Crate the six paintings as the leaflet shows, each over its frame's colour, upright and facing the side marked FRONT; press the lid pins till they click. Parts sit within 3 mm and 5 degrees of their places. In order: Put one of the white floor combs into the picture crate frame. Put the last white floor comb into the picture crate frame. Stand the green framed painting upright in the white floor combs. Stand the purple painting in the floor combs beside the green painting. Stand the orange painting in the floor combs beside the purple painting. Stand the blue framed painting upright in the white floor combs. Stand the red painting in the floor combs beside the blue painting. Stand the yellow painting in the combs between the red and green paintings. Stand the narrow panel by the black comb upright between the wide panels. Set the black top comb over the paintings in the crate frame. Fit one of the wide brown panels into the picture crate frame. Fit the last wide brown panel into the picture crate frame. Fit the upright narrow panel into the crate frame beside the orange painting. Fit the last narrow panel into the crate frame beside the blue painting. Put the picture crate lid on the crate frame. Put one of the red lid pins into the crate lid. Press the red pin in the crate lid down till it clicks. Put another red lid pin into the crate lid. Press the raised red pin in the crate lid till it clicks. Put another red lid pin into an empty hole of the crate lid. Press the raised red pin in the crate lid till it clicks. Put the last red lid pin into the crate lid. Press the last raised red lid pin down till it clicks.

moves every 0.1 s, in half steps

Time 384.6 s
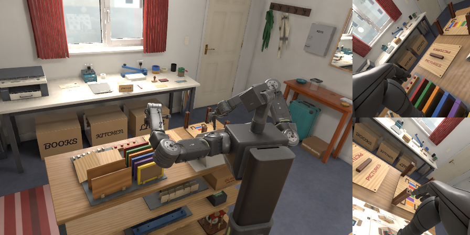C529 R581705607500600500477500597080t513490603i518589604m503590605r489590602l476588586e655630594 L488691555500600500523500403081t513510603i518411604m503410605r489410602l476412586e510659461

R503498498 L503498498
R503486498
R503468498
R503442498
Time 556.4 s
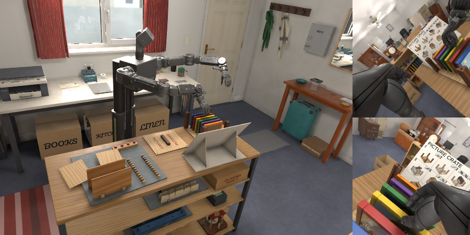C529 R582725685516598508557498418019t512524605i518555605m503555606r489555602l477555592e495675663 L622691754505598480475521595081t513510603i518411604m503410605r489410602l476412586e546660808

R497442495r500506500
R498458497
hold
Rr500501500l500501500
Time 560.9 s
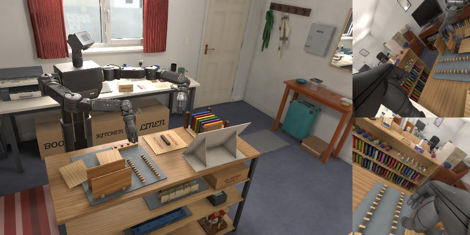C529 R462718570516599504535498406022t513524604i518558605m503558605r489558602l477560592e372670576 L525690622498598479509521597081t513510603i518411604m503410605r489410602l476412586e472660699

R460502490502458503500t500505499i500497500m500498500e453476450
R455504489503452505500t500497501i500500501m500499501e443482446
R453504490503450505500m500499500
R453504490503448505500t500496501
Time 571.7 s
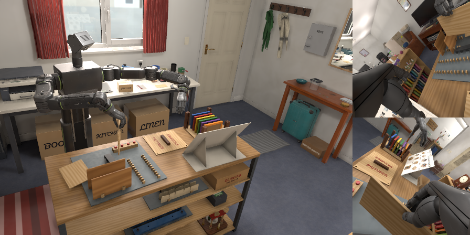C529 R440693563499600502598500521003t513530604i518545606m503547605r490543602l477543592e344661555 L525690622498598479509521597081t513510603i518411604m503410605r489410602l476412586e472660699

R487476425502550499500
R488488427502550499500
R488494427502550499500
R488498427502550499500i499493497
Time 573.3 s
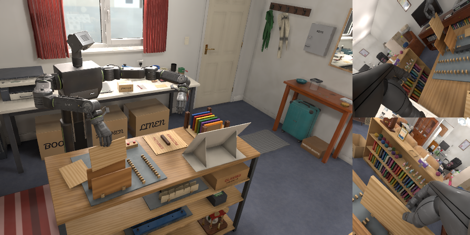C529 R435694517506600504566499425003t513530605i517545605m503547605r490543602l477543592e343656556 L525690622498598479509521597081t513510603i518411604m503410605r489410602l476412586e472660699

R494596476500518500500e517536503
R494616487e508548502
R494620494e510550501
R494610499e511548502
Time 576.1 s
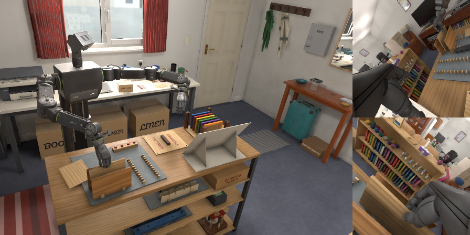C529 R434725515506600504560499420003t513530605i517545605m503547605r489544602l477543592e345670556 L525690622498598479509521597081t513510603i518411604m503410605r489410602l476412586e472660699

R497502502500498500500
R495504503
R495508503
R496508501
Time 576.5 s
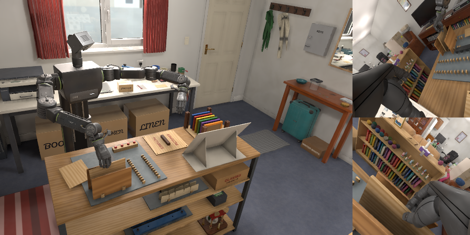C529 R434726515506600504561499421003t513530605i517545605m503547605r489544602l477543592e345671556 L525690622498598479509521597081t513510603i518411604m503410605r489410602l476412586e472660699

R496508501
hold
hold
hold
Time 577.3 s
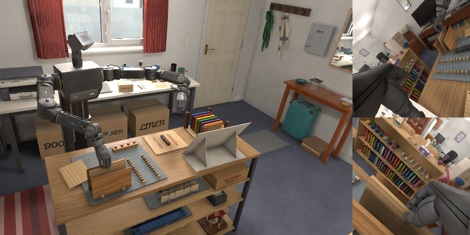C529 R434726515507600503560498420003t513530605i517545605m503547605r489544602l477543592e345671556 L525690622498598479509521597081t513510603i518411604m503410605r489410602l476412586e472660699

R502506503498502504500
R502508503
R501508504498500504500
hold
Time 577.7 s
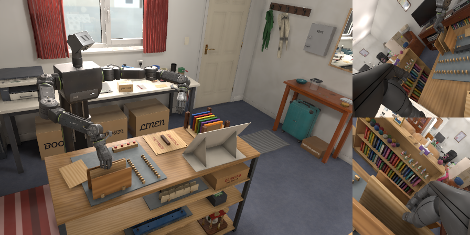C529 R435728516504600502560499420003t513530605i517545605m503547605r489544602l477543592e346672557 L525691622498598479509521597081t513510603i518411604m503410605r489410602l476412586e472660699

hold
hold
hold
R498506501
R500510500499500503500
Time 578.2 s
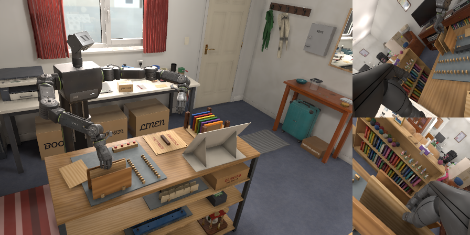C529 R434728516504600502560499420003t513530605i517545605m503547605r489544602l477543592e347672557 L525690622498598479509521597081t513510603i518411604m503410605r489410602l476412586e472660699

R503518501
R504522502501500504500
R503522501501500504500
R503518501501500504500
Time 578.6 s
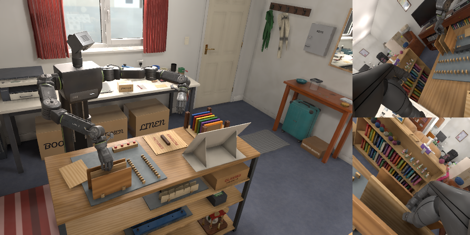C529 R435731515502600502560501420003t513530605i517545605m503547605r489544602l477543592e350674558 L525691622498598479509521597081t513510603i518411604m503410605r489410602l476412586e472660699

R500512500
hold
hold
R497502502
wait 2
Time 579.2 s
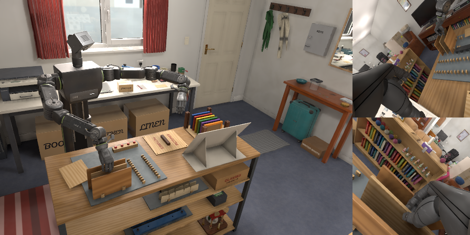C529 R436732515500600502560501420003t513530605i517545605m503547605r489544602l477543592e351674559 L525690622498598479509521597081t513510603i518411604m503410605r489410602l476412586e472660699

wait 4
R496502501t500503499i500497499
Rt499500500i500499500r500499500
Rt500499500i500501500m500501500r500501500l500501500
Rt500499500i500502500m500502500r500502500l500502500
Rt500498500i500503500m500503500r500503500l500503500
Rt500497500i500503500m500503500r500504500l500504500
Rt500498500i500503500r500504500l500504500
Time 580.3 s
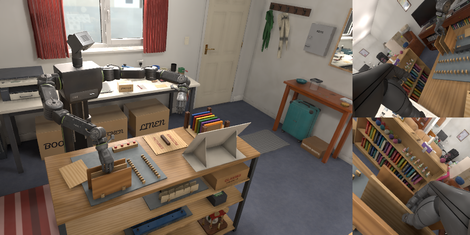C529 R436733515500600502560502420009t512527605i517548606m503550604r489546603l477546592e351675559 L525690622498598479509521597081t513510603i518411604m503410605r489410602l476412586e472660699

Ri500504500r500506500l500506500
Rt500501500m500501501l500506500
hold
R497492502
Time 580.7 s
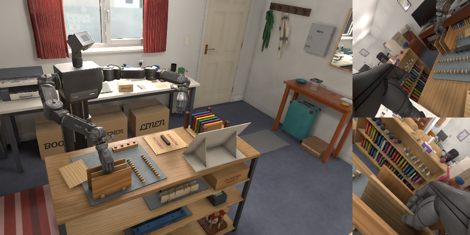C529 R436733515500600502560502420012t512527605i517552605m503551605r489552603l477553592e351675559 L525690622498598479509521597081t513510603i518411604m503410605r489410602l476412586e472660699

R497478502i501500500
R496460505500496500500
R495444508500492500500
R494442516500484500500e483464489
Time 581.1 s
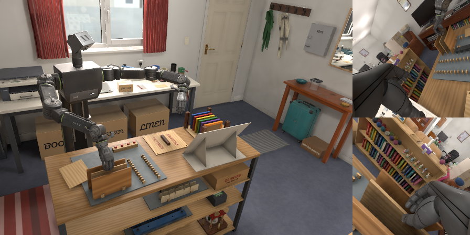C529 R436728516500600502561502421012t512527605i518552606m503551605r489552603l477553592e350672558 L525690622498598479509521597081t513510603i518411604m503410605r489410602l476412586e472660699

R493452529500474500500e477468486
R490470540500464500500e469478485
R490486547500458500500
R490496550500454500500t500495500i500505500m500505500r500504500l500505500
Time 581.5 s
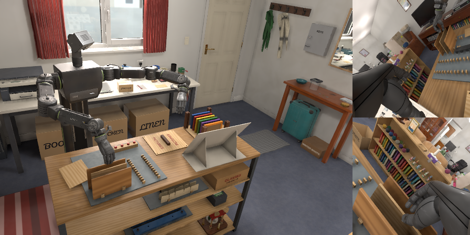C529 R435721521500600502574501433012t512527605i518552606m503551605r489552603l477553592e345668556 L525690622498598479509521597081t513510603i518411604m503410605r489410602l476412586e472660699

R491500551500452500500t500490500i500510500m500511500r500510500l500510500
R491500551499450498500t500485500i500515500m500515500r500511500l500512500
R490500554499450498500t500483500i500517500m500517500r500513500l500515500
R489500553500450500500r500513500
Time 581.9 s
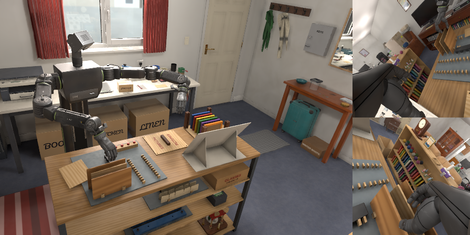C529 R434721529500600501589501455040t512514605i518566606m503566606r489564603l477566592e340669554 L525690622498598479509521597081t513510603i518411604m503410605r489410602l476412586e472660699

R489502553500450500500l500506500
R491504551502450499500
R492506553502450499500l500502500e492510498
R492508553500450500500e493510500
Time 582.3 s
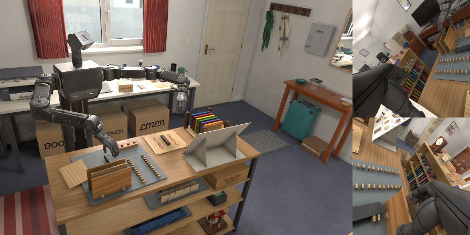C529 R433721537499600501598501481053t512506605i518573606m503572605r489573603l477573592e337671553 L525690622498598479509521597081t513510603i518411604m503410605r489410602l476412586e472660699

R489512553500450500500e496512501
R489516553500450500500e501516502
R490520554500450500500e502518503
R492524553501450497500e508524505
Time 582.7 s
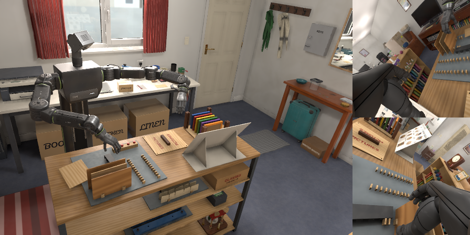C529 R432724546499600500600501508054t512506605i518573606m503572605r489573603l477575592e336673553 L525690622498598479509521597081t513510603i518411604m503410605r489410602l476412586e472660699

R492528553501450497500e510522505
R491536551502450499500e513528508
R489542553500450500500
R491556551500452500500
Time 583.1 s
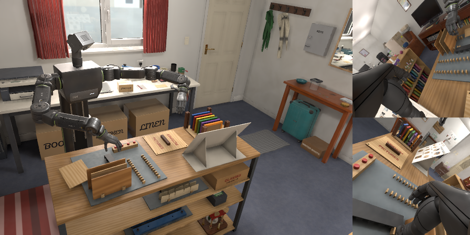C529 R432729554500600500594500535054t512506605i518573606m503572605r489573603l477575592e337678554 L525690622498598479509521597081t513510603i518411604m503410605r489410602l476412586e472660699

R490572550500454500500
R492588543500460500500
R492600532500468500500
R494596523
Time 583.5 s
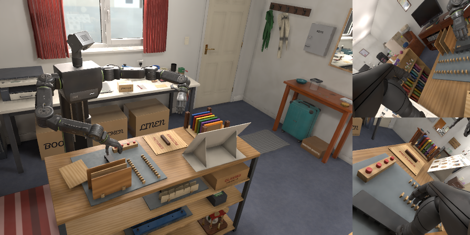C529 R431741561499600500583500556054t512506605i518573606m503572605r489573603l477575592e341686557 L525690622498598479509521597081t513510603i518411604m503410605r489410602l476412586e472660699

R494582513499488498500
R495558508
R497534502
R497516502500500500500
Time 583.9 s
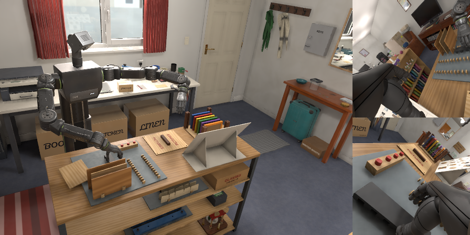C529 R430752563500600500580500560054t512506605i518573606m503572605r489573603l477575592e342692560 L525690622498598479509521597081t513510603i518411604m503410605r489410602l476412586e472660699

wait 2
R497500499
R497500499
hold
R497506499e506494501
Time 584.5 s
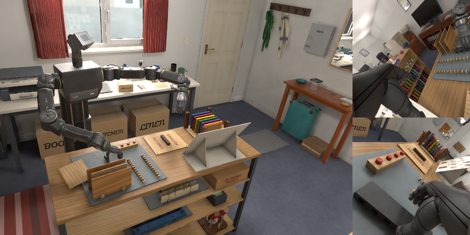C529 R430753563500600500580500560054t512506605i518573606m503572605r489573603l477575592e342693560 L525690622498598479509521597081t513510603i518411604m503410605r489410602l476412586e472660699

R499516498e509498503
R499526498
R499534498
R499536498
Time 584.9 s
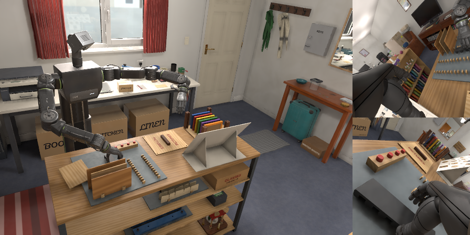C529 R431756562500600500580500560054t512506605i518573606m503572605r489573603l477575592e344693561 L525690622498598479509521597081t513510603i518411604m503410605r489410602l476412586e472660699

R497532499
R498524501
hold
hold
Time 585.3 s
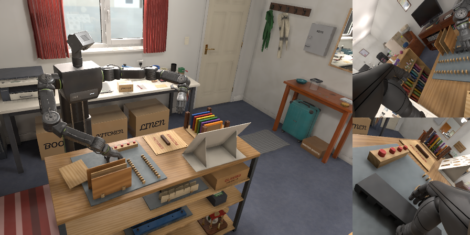C529 R431760562500600500580500560054t512506605i518573606m503572605r489573603l477575592e345696562 L525690622498598479509521597081t513510603i518411604m503410605r489410602l476412586e472660699

hold
Rt500504500i500496500m500495500r500496500l500496500
hold
Ri500496500m500495500r500496500l499496500
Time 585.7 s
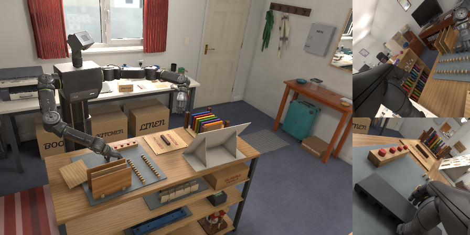C529 R431760562500600500580500560047t512509605i518569606m503568606r489570603l478571592e345696562 L525690622498598479509521597081t513510603i518411604m503410605r489410602l476412586e472660699

Rt500504500i500495500m500495500r500495500l499496500
Ri500495500m500495500r500495500l500496500
Rt500504500i500495500m500495500r500495499l500496500
Rt500504500i500494500m500495500r500494499l500496500
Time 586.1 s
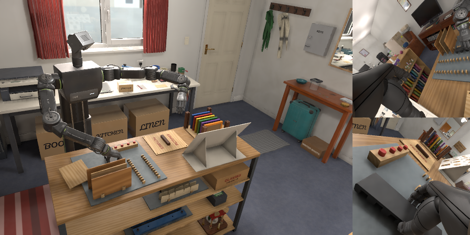C529 R431760562500600500580500560039t512512605i518564606m503563606r489564602l477566592e345696562 L525690622498598479509521597081t513510603i518411604m503410605r489410602l476412586e472660699

Rt500504500i500494500m500497500r500495500l500496500
Rt500500499i500499500m500499500r500495500l500496500
Rt501507499i500498499m500498499r500499500l500494500
Rt501513498i499495499m500497499r500499500
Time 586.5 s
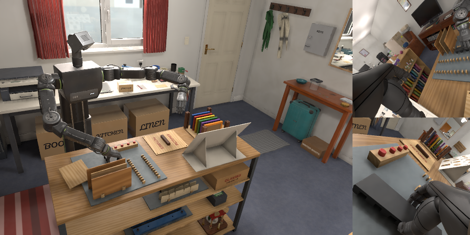C529 R431760562500600500580500560037t512512604i518562605m503562606r489562602l477560592e345696562 L525690622498598479509521597081t513510603i518411604m503410605r489410602l476412586e472660699

Rt502518497i499493498m500496498r500498500
hold
Rt501516497i500491498m500494498r500497499l500499500
Rm500494499
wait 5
R497500499
hold
hold
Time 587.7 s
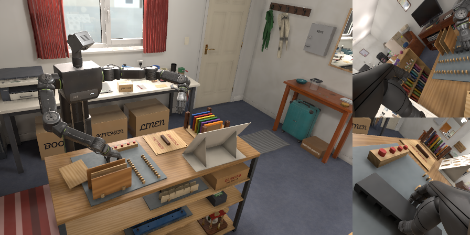C529 R431760562500600500580500560035t513514604i518562605m503562605r489562602l477558592e345696562 L525690622498598479509521597081t513510603i518411604m503410605r489410602l476412586e472660699

R497484499
R496464501
R496432501
R496406501
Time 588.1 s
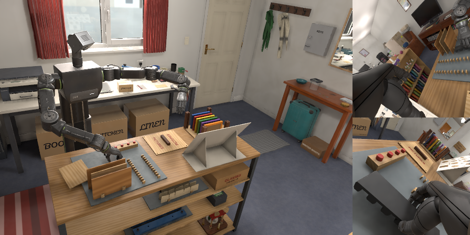C529 R431754562500600500580500560035t512514604i518562605m503562606r489562602l477558592e343694561 L525691622498598479509521597081t513510603i518411604m503410605r489410602l476412586e472660699

R496380501e483432470
R496364501e484426472
R496356501e491420475
R497358502e495426482
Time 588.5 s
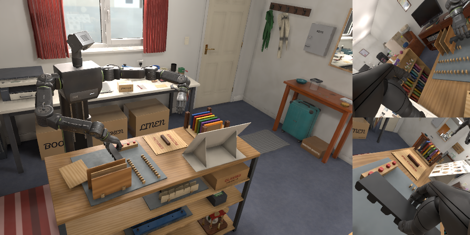C529 R431732562500600500580500560035t513514604i518562605m503562605r489562602l477558592e341683556 L525690622498598479509521597081t513510603i518411604m503410605r489410602l476412586e472660699

R496372501e498434487
R496396501t499516497e502444492
R496432501e502462496
hold
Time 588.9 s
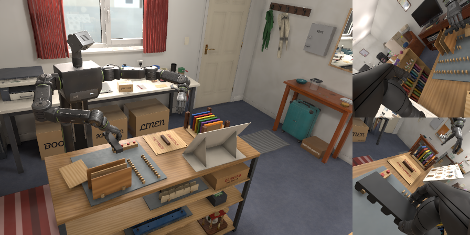C529 R431716562500600500580500560035t513514604i518562605m503562605r489562602l477558592e340674554 L525690622498598479509521597081t513510603i518411604m503410605r489410602l476412586e472660699

hold
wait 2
R497500502
hold
B501504501
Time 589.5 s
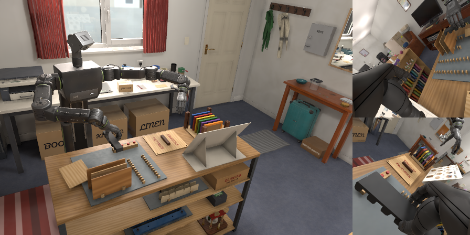C529 R431716562500600500580500560035t513514604i518562605m503562605r489562602l477558592e340673554 L525690622498598479509521597081t513510603i518411604m503410605r489410602l476412586e472660699

B502510502
B504517504
B506524505
B507532507
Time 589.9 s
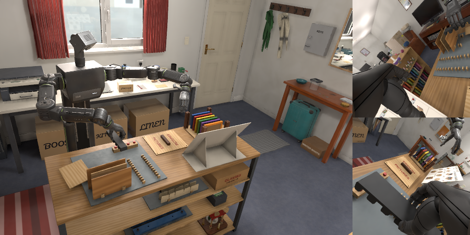C529 R437715566500600500579500561035t513514604i518562605m503562605r489562602l477558592e347673557 L531690626499598479508521597081t513510603i518411604m503410605r489410602l476412586e478660703

B508538508
B510543509
B511547510
B512552511
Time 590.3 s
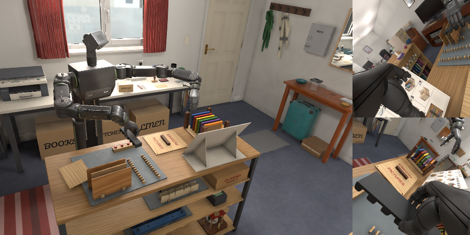C529 R458715577500600500578500563035t513514604i518562605m503562605r489562602l477558592e367673566 L549690641499598479505521598081t513510603i518411604m503410605r489410602l476412586e494660716

B512555512
B513558512
B513560513
B514562513
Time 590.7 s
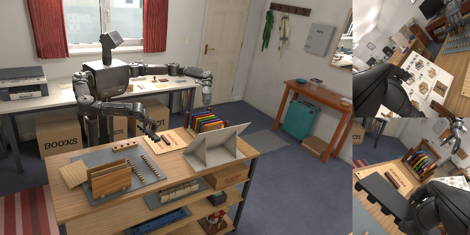C529 R484716594500600500575500566035t513514604i518562605m503562605r489562602l477558592e394673579 L574690660500598479502521598081t513510603i518411604m503410605r489410602l476412586e515660733

B514562513
B514561513
B513559513
Rt498516497i500492499r501497499 B512557512
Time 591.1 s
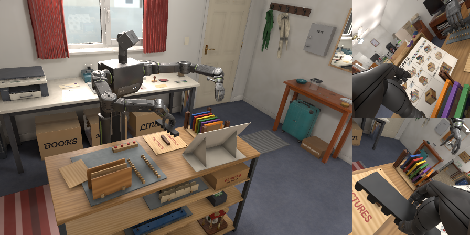C529 R512716612500600500573500569035t513514604i518562605m503562605r489562602l477558592e422673594 L599691682501598479498521598081t513510603i518411604m503410605r489410602l476412586e537660753

B512554511
B511549511
B510545510
B509540509
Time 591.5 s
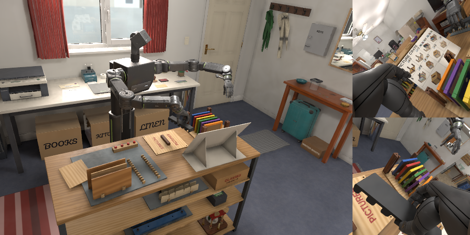C529 R534716629500600500570500571035t511514604i518562605m503562606r490562602l477558592e445673607 L618691701501598479495521598081t513510603i518411604m503410605r489410602l476412586e554660770

B508534507
B506527506
Rt501516497r500498500 B505521504
B503514503
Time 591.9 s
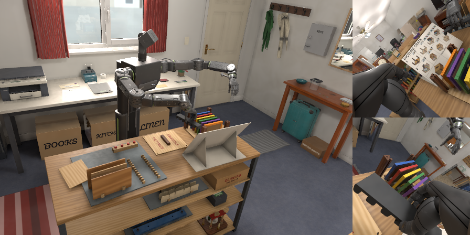C529 R546716638500600500569500572035t511514604i518562605m503562606r490562602l477558592e457673615 L629691712502598479493521597081t513510603i518411604m503410605r489410602l476412586e564660780

B502506501
hold
hold
hold
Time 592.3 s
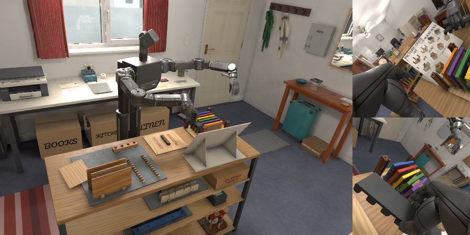C529 R547716638500600500569500573035t512514604i518562605m503562606r490563602l477558592e459673615 L630690713502598479493521598081t513510603i518411604m503410605r489410602l476412586e565660781

hold
hold
hold
hold
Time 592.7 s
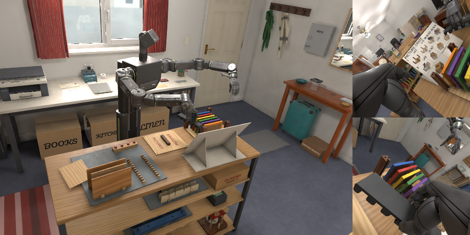C529 R548716639500600500569500573035t512514604i518562605m503562606r490563602l477558592e459673616 L631691714502598479493521597081t513510603i518411604m503410605r489410602l476412586e565660780

hold
hold
hold
hold
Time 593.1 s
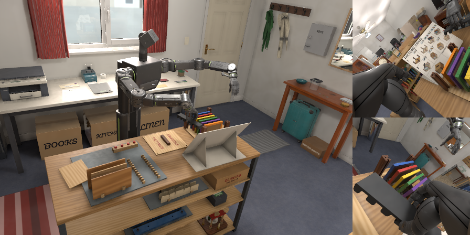C529 R548716639500600500569500573035t512514604i518562605m503562606r490563602l477558592e459673616 L630690713502598479493521598081t513510603i518411604m503410605r489410602l476412586e565660780

R512502518500504500500 L496504527507502500500
R528504536500508500500 L494506554513506501500
R549504561500512500500 L494510590523510502500
R567506581499514498500 L495514613527512501500
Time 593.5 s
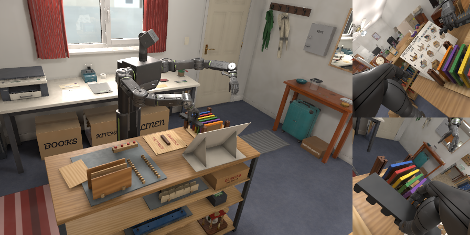C529 R552716643499600500571500570035t512514604i518562605m503562606r490563602l477558592e463673618 L630691720501599485495515599081t513510603i518411604m503410605r489410602l476412586e565660782

R578506595499518498500t502516497r500497499e579492558 L496514615527512501500
R584508600499520498500e583486568 L495512601525510502500e494480509
R587506603501520497500e586486580 L494508568e496478501
R587508603501520497500e584490588
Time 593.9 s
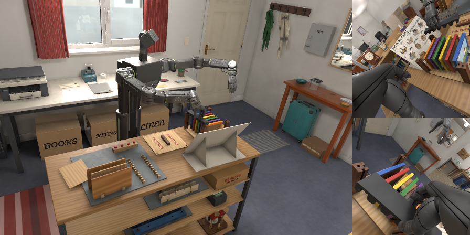C529 R565717658499600500578501563035t513514604i518562605m503562606r489562601l477558592e476672627 L630694737500600498501502600081t513510603i518411604m503410605r489410602l476412586e564658786

R587508603501520497500e582492600 L494500513504502499500
R584508600499520498500
R575512589499518498500
R562516577499514498500
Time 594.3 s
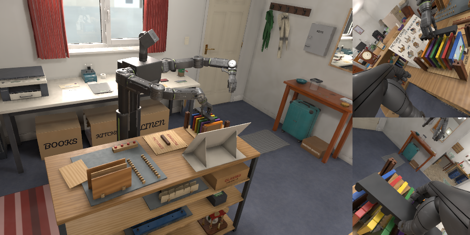C529 R579719674499600500584501554035t513514604i518562605m503562606r489562601l477558592e488671643 L631694739500600500501500600081t513510603i518411604m503410605r489410602l476412586e563657786

R539522553499510498500
R521524532t499516497
R507518514501504497500
hold
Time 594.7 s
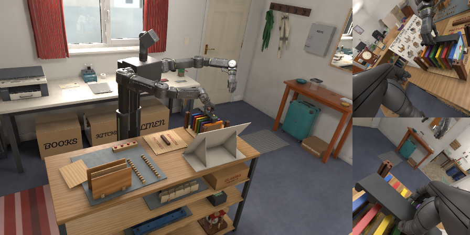C529 R585722681500600500586501551035t513514604i518562605m503562606r489562601l477558592e493673653 L631694739500600500501500600081t513510603i518411604m503410605r489410602l476412586e563657786

R498504501
L494500499
hold
hold
hold
